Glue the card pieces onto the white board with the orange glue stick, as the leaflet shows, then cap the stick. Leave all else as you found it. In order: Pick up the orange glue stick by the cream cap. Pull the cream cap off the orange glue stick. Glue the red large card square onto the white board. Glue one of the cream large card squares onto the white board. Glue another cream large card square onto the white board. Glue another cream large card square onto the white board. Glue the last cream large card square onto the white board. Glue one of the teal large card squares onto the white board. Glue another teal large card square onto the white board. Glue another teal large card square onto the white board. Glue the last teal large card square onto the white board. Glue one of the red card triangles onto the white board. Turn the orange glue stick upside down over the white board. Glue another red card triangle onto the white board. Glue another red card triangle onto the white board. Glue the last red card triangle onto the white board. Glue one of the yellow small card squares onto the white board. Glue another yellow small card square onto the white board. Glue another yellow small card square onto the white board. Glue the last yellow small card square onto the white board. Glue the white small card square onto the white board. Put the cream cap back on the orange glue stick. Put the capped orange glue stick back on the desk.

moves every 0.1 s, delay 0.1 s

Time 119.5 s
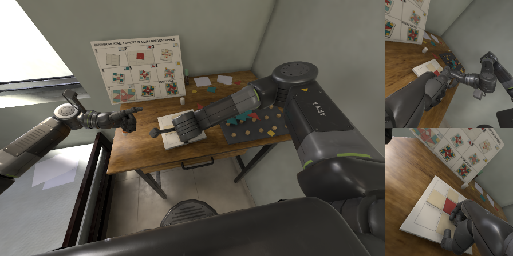C552 R491619333507600501482500598012t517528606i517565608m506543574r490540566l479539560e567549327 L451590319580517443446480418000t554400578i523453556m506463555r489465550l472461563e373579253 E490552

R508478514501503501500t500501500i500501500m500500501r500500501l500500501
R513481526501505501500t499494501i498509501l500500502
R518485538500506502500t499488501i498514501
R522489546500507502500t498486504i498515504 L511499505
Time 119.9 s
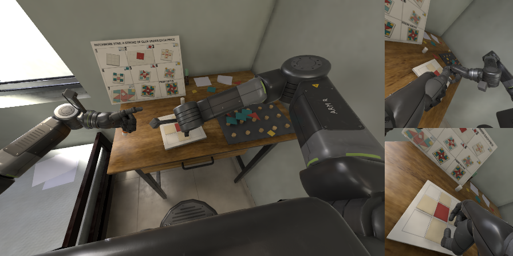C552 R494611340506600502487499599014t517526607i517568608m506543574r491540566l479539559e573545326 L451590319580517443446480418000t554400578i523453556m506463555r489465550l472461563e373579253 E490552

R523491549501507502500t498489503 L527500514501500499500
R522493549501507502500 L541500522502500496500
R523494549500506502500 L547499525503500494500e524515532
R523495549500506502500 L548498525504500493500
